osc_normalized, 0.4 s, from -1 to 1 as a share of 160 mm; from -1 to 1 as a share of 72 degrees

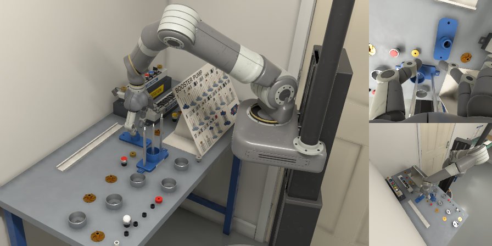R 545 -114 969, 2 -6 -100, -19 -98 6, 38, tips 0 -32 176, 30 122 159, 0 29 178, -30 125 157. Base. Camera 139 1292 1903, 13 -84 -53, -98 -19 6

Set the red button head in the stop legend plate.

[0.088, 0.505, -0.181, 0.007, 0.013, -0.082, 0.50, 0.000, 0.000, 0.000, 0.000, 0.000, 0.000, 0.000, 0.000, 0.000, 0.000, 0.000, 0.000, 0.000, 0.000, 0.000]
